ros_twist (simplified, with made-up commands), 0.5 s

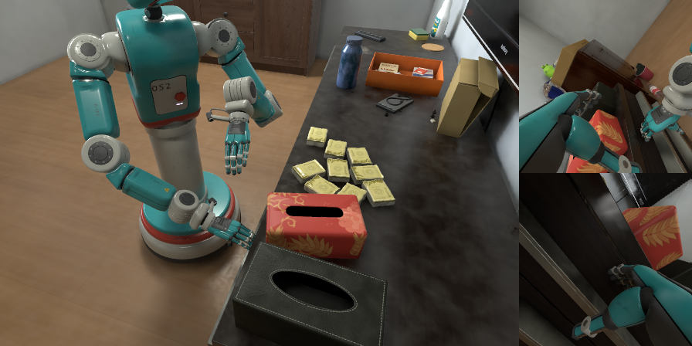R 465 38 419, 34 33 -88, 62 62 47, 63, tips 10 -8 81, 13 74 79, 1 74 82, -9 74 79, -19 69 68. L 403 53 607, 31 -13 -94, -81 48 -33, 63, tips 10 16 77, 14 -78 77, 2 -79 77, -8 -79 75, -18 -76 62. Camera 882 -125 1022, -68 34 -65, 45 89 0

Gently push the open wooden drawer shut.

right_twist: {linear: {x: -0.098, y: -0.098, z: 0.055}, angular: {x: 0.00, y: 0.00, z: 0.00}}
right_gripper: {position: 0.063}
right_thumb: {thumb_x: 0.000, thumb_y: 0.000, thumb_z: 0.000}
right_index: {index_x: 0.004, index_y: -0.014, index_z: 0.006}
right_middle: {middle_x: 0.003, middle_y: -0.023, middle_z: 0.006}
right_ring: {ring_x: 0.003, ring_y: -0.013, ring_z: 0.003}
right_little: {little_x: 0.000, little_y: 0.000, little_z: 0.000}
left_twist: {linear: {x: -0.001, y: 0.000, z: 0.001}, angular: {x: 0.00, y: 0.00, z: 0.00}}
left_gripper: {position: 0.063}
left_thumb: {thumb_x: 0.000, thumb_y: 0.000, thumb_z: 0.000}
left_index: {index_x: 0.000, index_y: 0.000, index_z: 0.000}
left_middle: {middle_x: 0.000, middle_y: 0.000, middle_z: 0.000}
left_ring: {ring_x: 0.000, ring_y: 0.000, ring_z: 0.000}
left_little: {little_x: 0.000, little_y: 0.000, little_z: 0.000}
